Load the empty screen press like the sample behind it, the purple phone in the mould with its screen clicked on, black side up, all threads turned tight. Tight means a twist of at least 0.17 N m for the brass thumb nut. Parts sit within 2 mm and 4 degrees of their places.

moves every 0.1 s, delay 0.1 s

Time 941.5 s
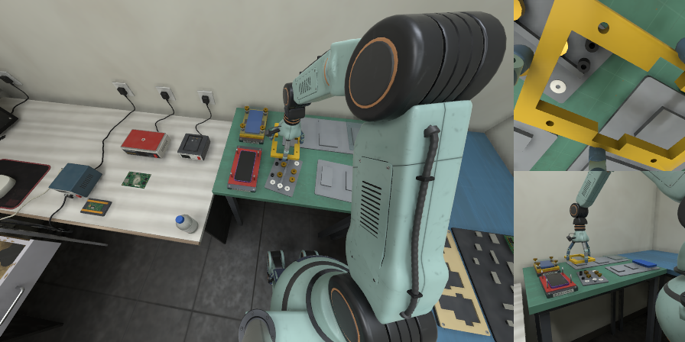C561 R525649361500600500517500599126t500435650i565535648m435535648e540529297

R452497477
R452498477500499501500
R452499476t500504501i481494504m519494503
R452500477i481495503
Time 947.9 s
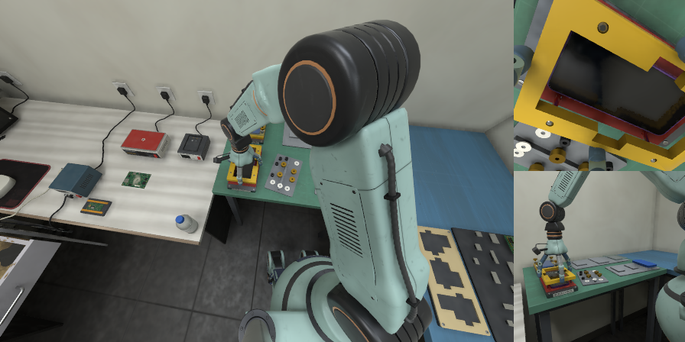C561 R485657339500600501516499599125t500435650i566534648m435534648e521530291

R500507499
R500507500
R500506500
R500505500501500500500t500502500
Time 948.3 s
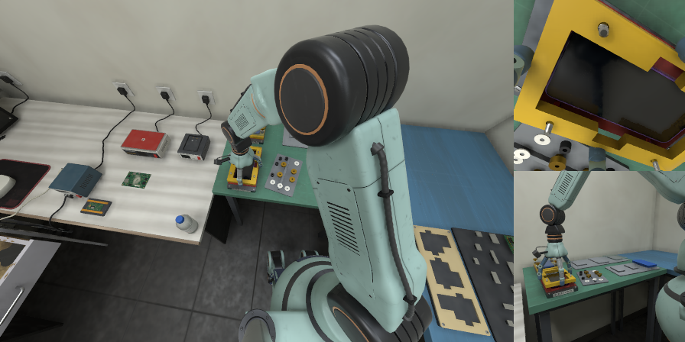C561 R485660339500600501517499599125t500435650i566534648m435535648e520531292

R500504500
R500503500
R500502500
R500502500t500502501
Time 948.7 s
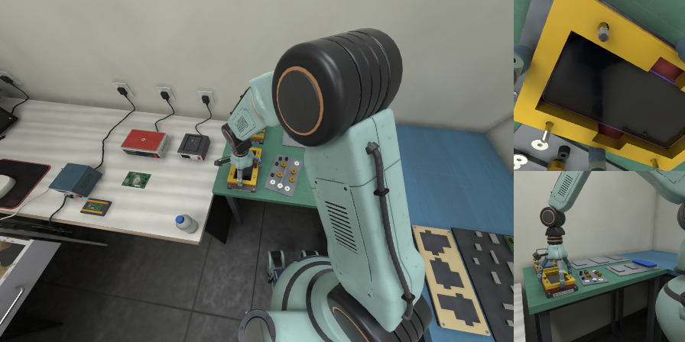C561 R485662339500600501517499599125t500435649i566534648m435534648e519532293

hold
hold
hold
R500501500
R500503500
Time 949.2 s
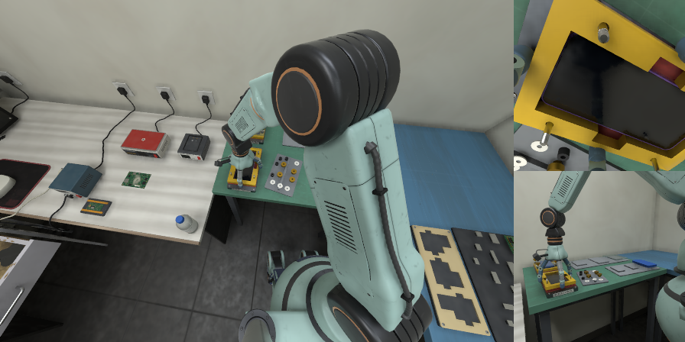C561 R485662339500600501517499599125t500435650i566534648m435534648e519532293

R500503500
R500502500
hold
hold
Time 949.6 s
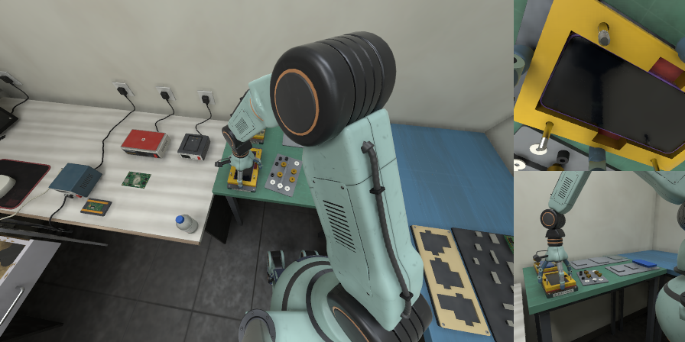C561 R485663339500600501517499599125t500435650i566534648m435534648e519533294

hold
Rt500501500i490498502m511498502
Rt500501500i500500501m500500501
R500500500t500498500i502501500m498501500
Rt500495500i503502500m497502500
Rt500487499i506505498m493505498
Rt500486498i506507497m493506497
Rt500489497i502504499m497504499
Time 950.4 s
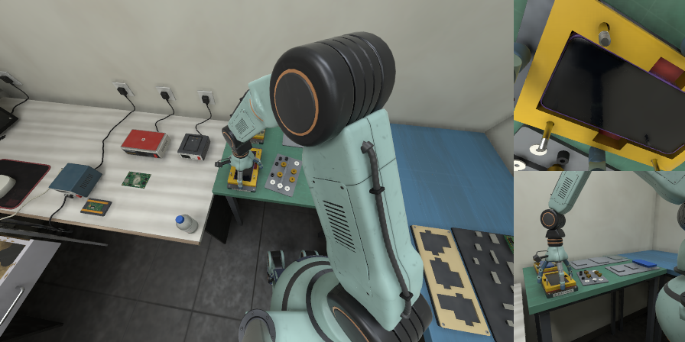C561 R485664339500600502517498599136t500429650i570537647m431537648e519533294

Rt500494497
Ri499501500m501501500
Rt500498499
hold
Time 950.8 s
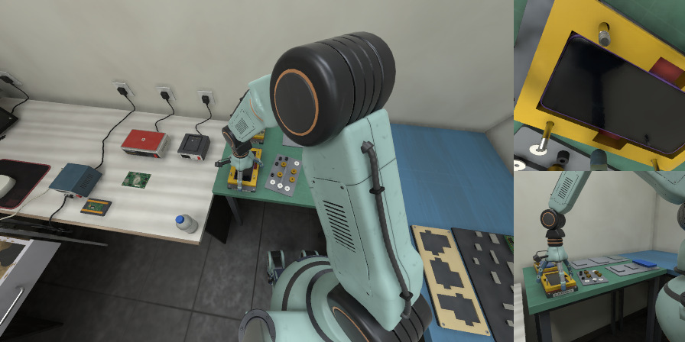C561 R485664339500600502517498599142t500418647i572541646m428541646e519533294

hold
hold
R500491500
R500482500t500506501i496498501m505497501
R501476499t500513501i491495501m510494501
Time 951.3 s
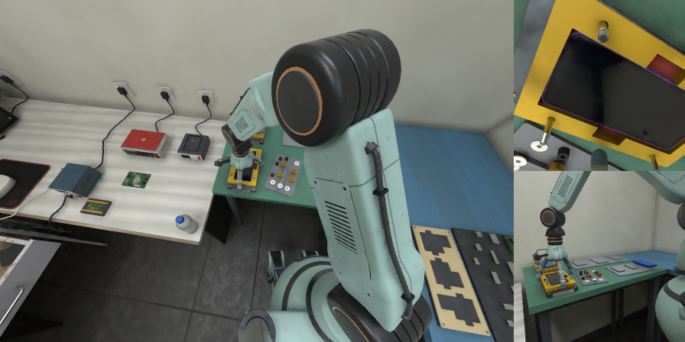C561 R485661339500600502517498599142t500417646i572542646m428541646e519532293

R503475499t500512500i488493500m511494500
R509478496499500500500t500509500i490494500m509495500
R516483494t500506499i491494499m509495499
R521487492t500505500i490494500m510494500
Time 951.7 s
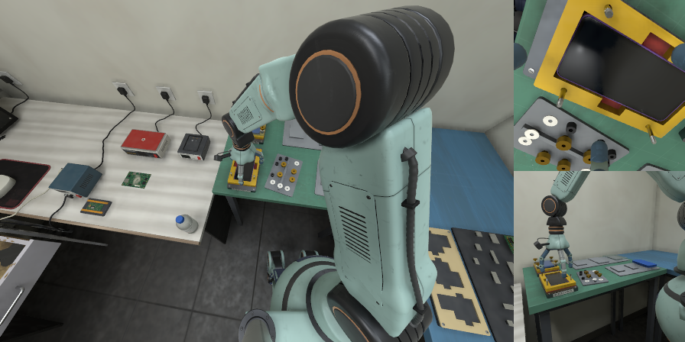C561 R489650338500600501517499599119t500432647i558534647m442534647e525525287

R522489491t500505500i489494500m510494500
R523491491t500506500i495497500m509495500
R524492491499500500500t500508500i495497500m504498500
R524494491t500508500i496498500m503498500
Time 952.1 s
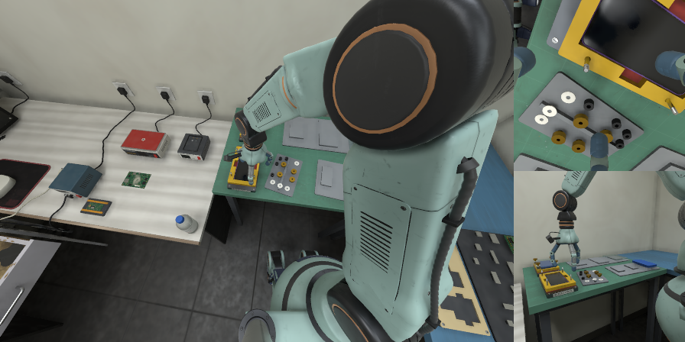C561 R499646334500600501517499599099t500439647i549528646m452527647e531519282

R524495490t500503500i498499500
R524496490t500501500i493496500m508495500
R523497491499500499500t500502500i499499500m501499500
R519501493t500504500
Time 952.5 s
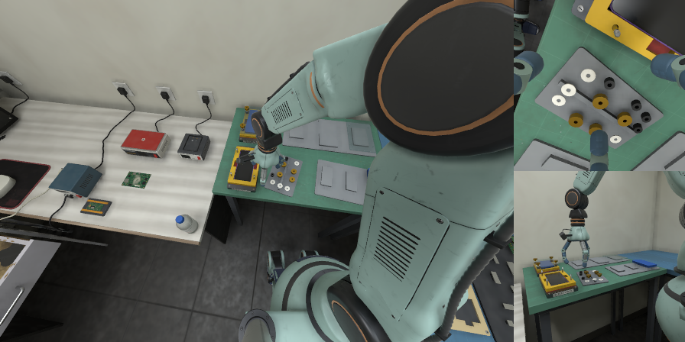C561 R509644329500600500517500599089t500443647i544525646m457525647e536516278

R515504495i502501500m497502500
R508503497
hold
hold
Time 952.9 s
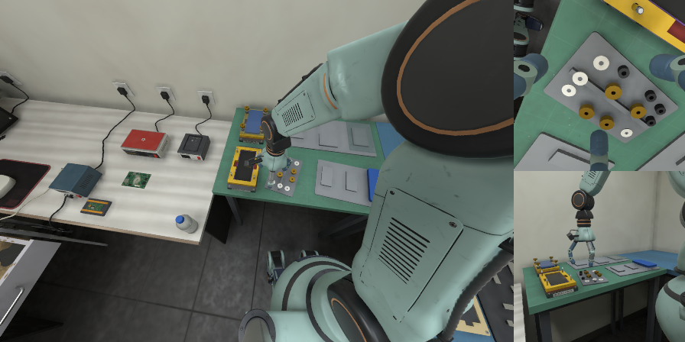C561 R513645328500600500517500599090t500447647i546526646m454526647e538515277

hold
R501498502500495500500t500505500i495497500m505497500
R501497505500489500500t500511500i489494500m510494500
R502500506500485500500t500511500m510494500
R502503507500484500500t500512500i489494500m510494500
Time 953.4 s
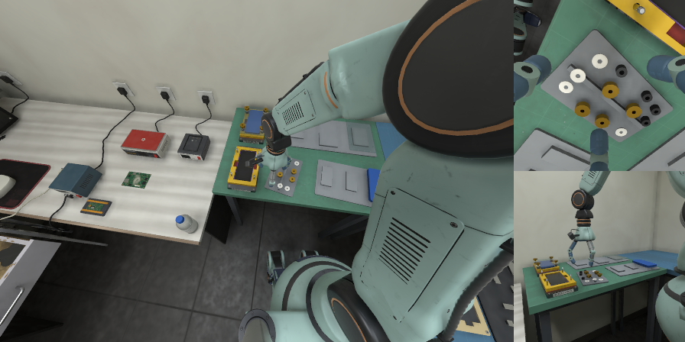C561 R513644329500600500509500600081t500451647i542524646m458524647e538515277

R501504507500484500500t500512500i490494500m511494500
R501505507500484500500t500513500i490494500m511494500
R502507506500484500500t500513500i490494500m511494500
R502508507500484500500t500513500i490494500m511494500
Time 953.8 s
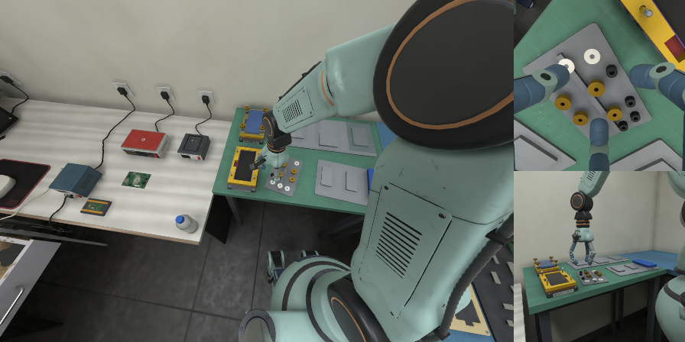C561 R514646332500600500484500599052t500466647i530517647m470517647e538517280

R502509507500484500500t500503499i498499499m503499499
R502510507500484500500t500507497i491495497m509495496
R502512507500484500500t500501500i498499500m502499500
R502514508500485500500t500508498i492496498m508495498
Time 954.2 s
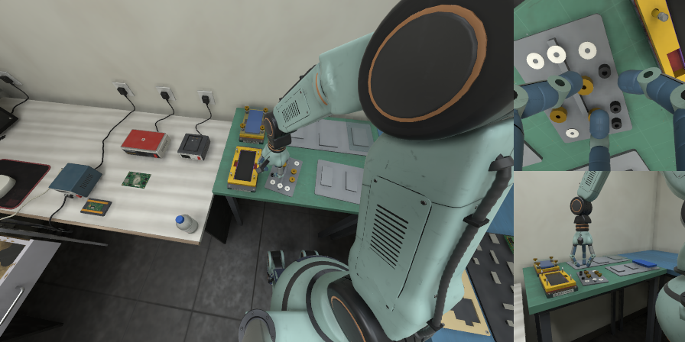C561 R515651335500600499458500591030t500478645i520512645m480512645e537520285

R502515507500489500500t500511496i488493495m512493495
R502515506500492500500t500501500i499499500m501499500
R502515504t500503499i495497498m505497498
R501514502t500494503i506503504m493504504
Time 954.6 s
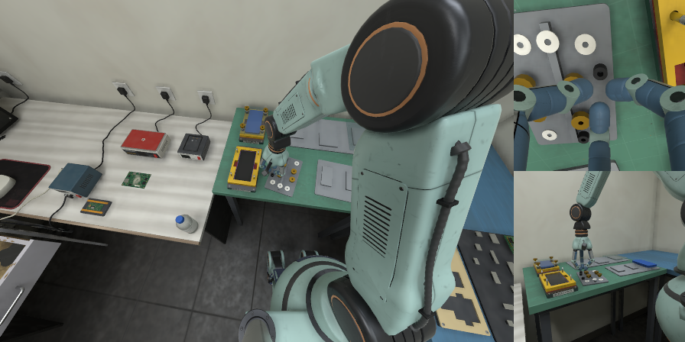C561 R516656338500600499445501583011t500486643i512507643m489507643e536523289

R500508501t500496502
Rm495503503
hold
hold
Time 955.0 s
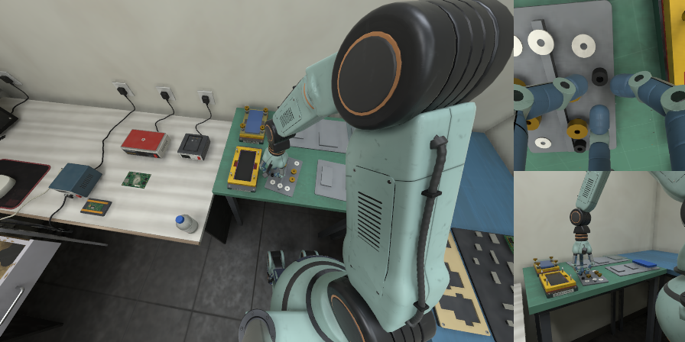C561 R516660338500600499444501583024t500480646i517510646m483510647e535526292

R500506500500499500500
R500513500
R500514501
R500512500
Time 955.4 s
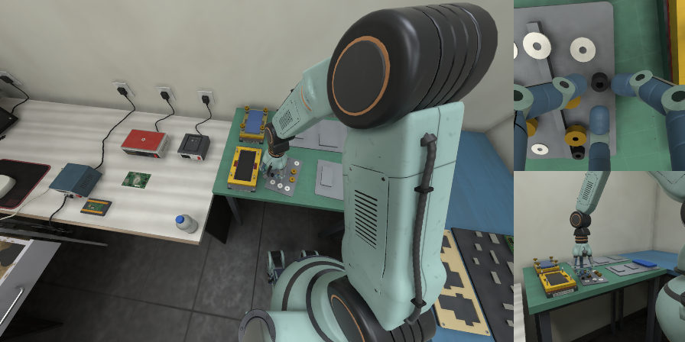C561 R516664338500600499444501583025t500480646i518510647m482510647e534527294

R500508500
R500506500
hold
hold
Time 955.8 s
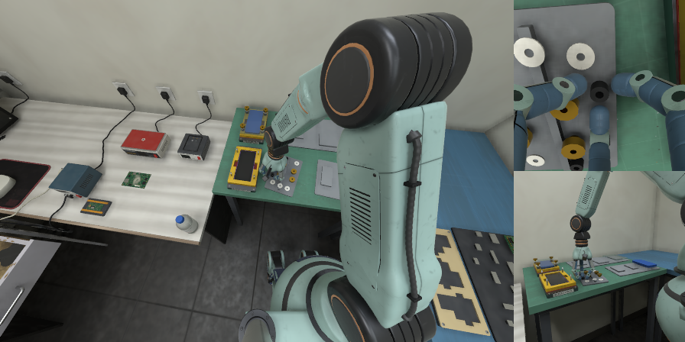C561 R516667339500600499444501583024t500480646i518510647m483510647e534530296

Rt500505500i496498500m504497500
hold
Ri496498500m504497500
Rt500505500i495498500m505497500
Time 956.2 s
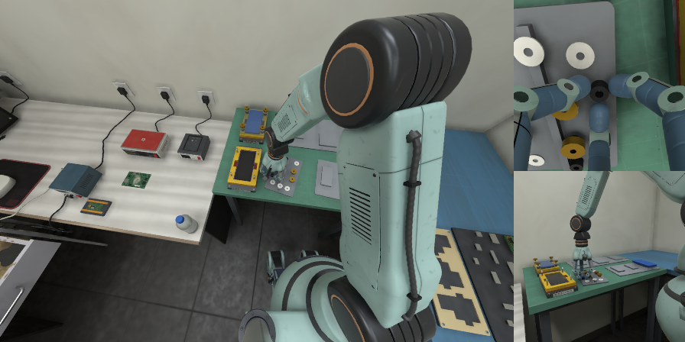C561 R516667339500600499444501583017t500484646i515508647m485508647e534530296

Ri496498500m505498500
Rt500505500i495497500m505498500
Rt500502499i497498498m503498498
Rt500503498i495497497m505497497
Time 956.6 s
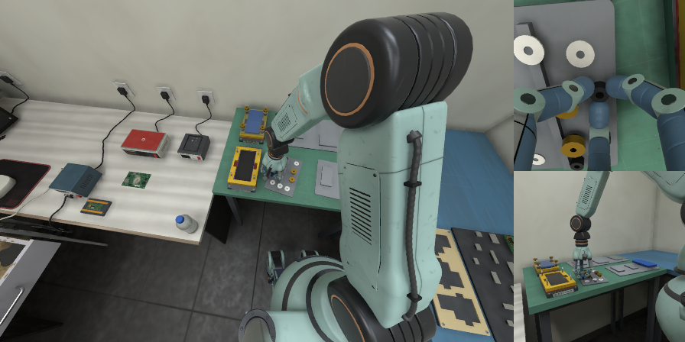C561 R516667339500600499444500583012t500486647i513507648m487507648e534529296

hold
hold
Rm504498498
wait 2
R500499500
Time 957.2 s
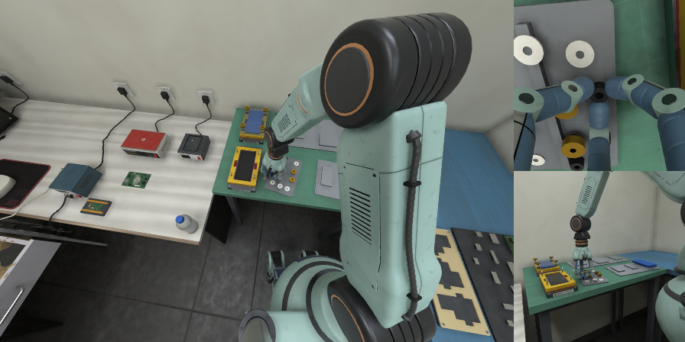C561 R516667338500600499444501583012t500486647i512507647m488507647e534530296

R500495500
R500489500
R499482500
R498478502
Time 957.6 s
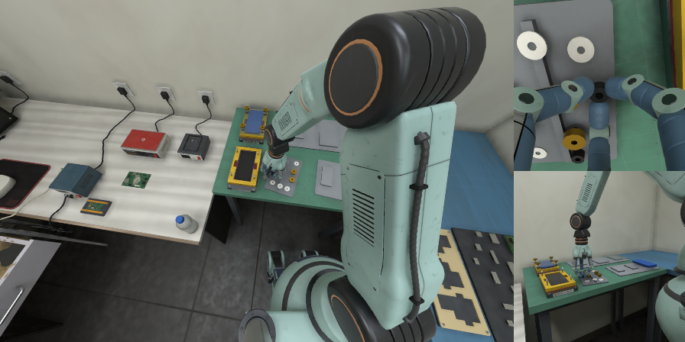C561 R516662338500600499444500583012t500486647i512507647m488507647e534527293

R493477510
R487478520
R480482531
R476487537
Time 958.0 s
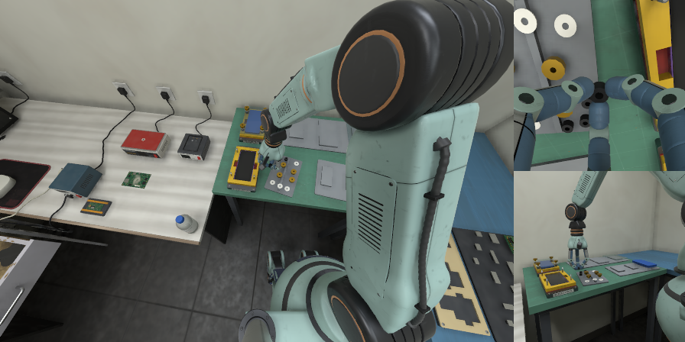C561 R512654345500600499444500583012t500486647i512507647m488507647e534525291

R475493537
R479498532
R485502523
R491505514
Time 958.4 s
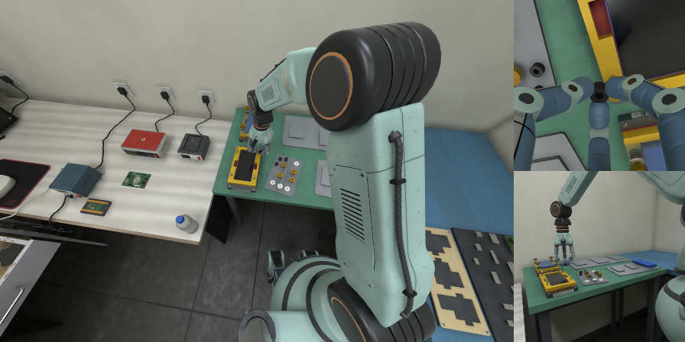C561 R502652360500600499444501583012t500486647i512507647m488507647e529533299

R496504506
hold
hold
R500501500
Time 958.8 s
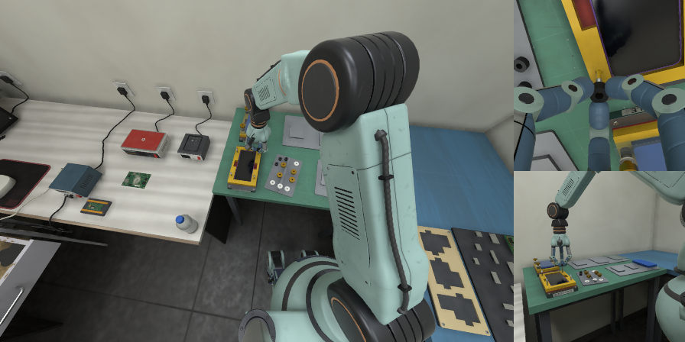C561 R501653362500600499443501582012t500486647i512507647m488507647e528535300

R500502500
R500502500
R500502500i497497498m503497498
R500503500
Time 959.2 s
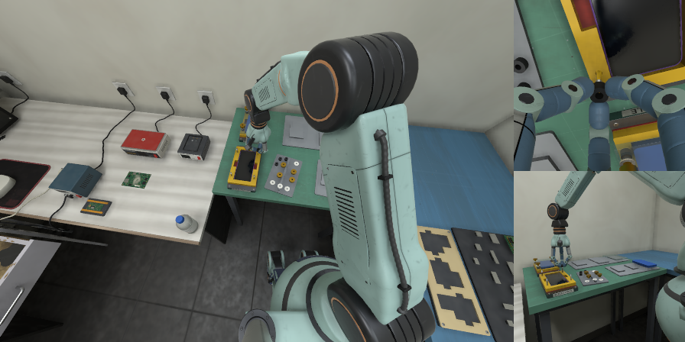C561 R501653362500600499443501582012t500486647i512507647m488507647e528535300

R500503500
R500503500
R500504500
R500506500
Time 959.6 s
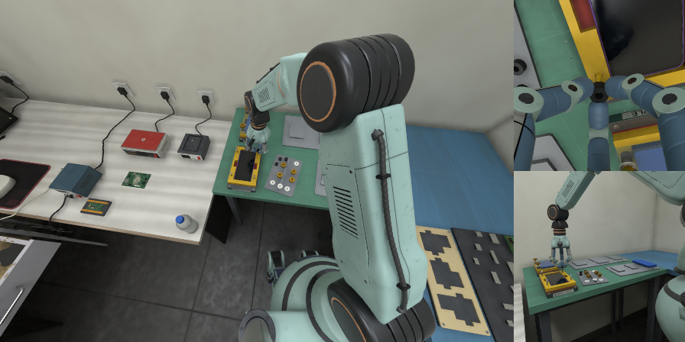C561 R501655362500600499443501582012t500486647i512507647m488506647e528536301

R500507500
R500507500
R500507500
R500507500
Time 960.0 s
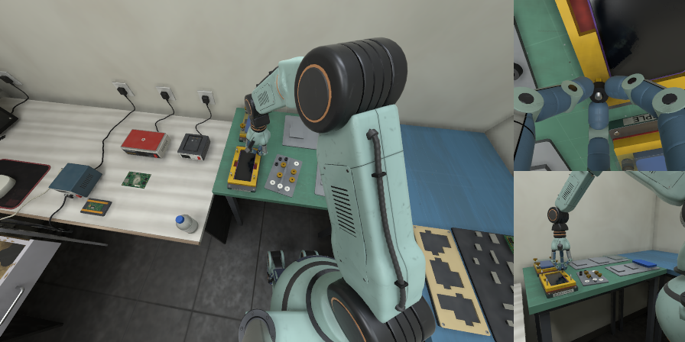C561 R501658362500600499443501582012t500486647i512507647m488506647e527538302

R500507500
R500505500
R500503500
hold
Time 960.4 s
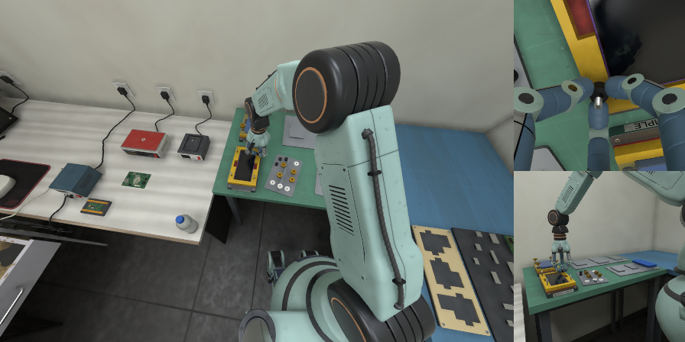C561 R501660362500600499443501582012t500486647i512507647m488506647e527539303

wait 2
Rt500502499i498499499m502499499
Rt500501500i499500500m501500500
Rt500498500i502501500m498501500
Rt500495500i504502500m496502500
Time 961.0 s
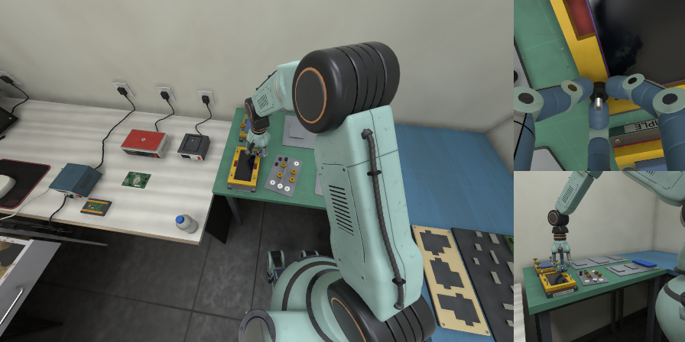C561 R501660362500600499443501582013t500486647i513507647m487507647e527539303

Rt500494500i505503500m495503500
hold
Rt500498500i502501500m498502500
hold
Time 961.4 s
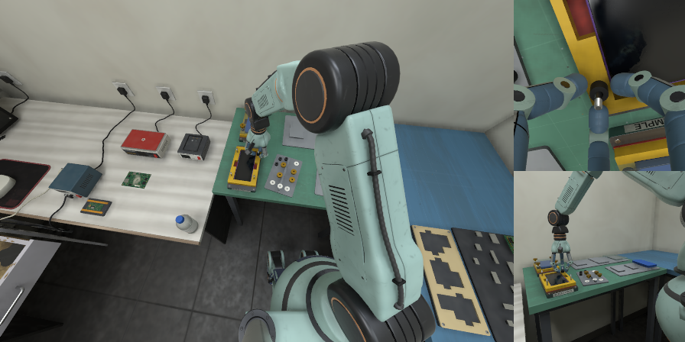C561 R501660362500600499443501582024t500480647i518510647m483510647e527539303

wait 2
R500492500
R501483500501501500500t500498500i502502500m498501500
R501479499500504500500
R502480498500507500500
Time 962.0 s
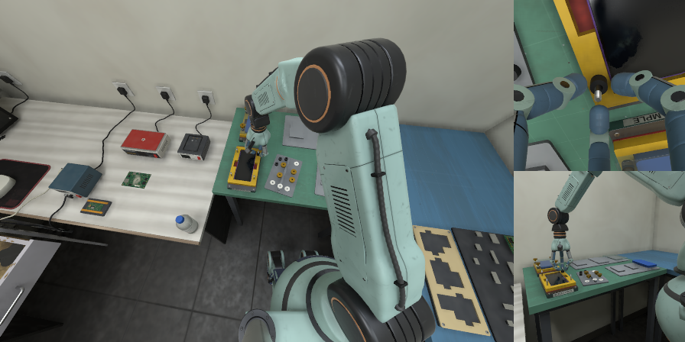C561 R501657362500600500444500583025t500479647i518510647m482510647e528537301

R503486499500513500500
R506493498500519500500
R508498497500525500500
R509500495500531500500
